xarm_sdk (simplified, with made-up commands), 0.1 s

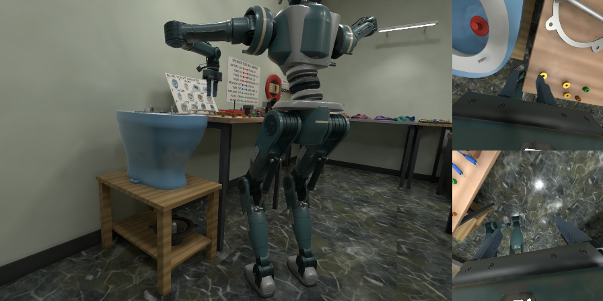R 348 -296 1026, 0 0 -100, 0 -100 0, 110. L 339 307 919, 0 1 -100, 56 -83 0, 37. Base. Camera -878 643 846, 93 -33 -18, -33 -94 5
right.set_servo_cartesian([347.9, -296.4, 1025.7, 180.0, 0.0, 0.0])
right.set_gripper_position(850)
left.set_servo_cartesian([338.5, 306.9, 918.8, -179.7, -0.2, 34.0])
left.set_gripper_position(285)
base.move(0.0, 0.0, 0.0)

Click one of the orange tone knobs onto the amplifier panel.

right.set_servo_cartesian([347.9, -296.5, 1025.3, 180.0, 0.0, 0.0])
left.set_servo_cartesian([332.9, 252.5, 916.8, -179.8, 0.1, 34.0])
base.move(0.1, -0.1, 0.0)
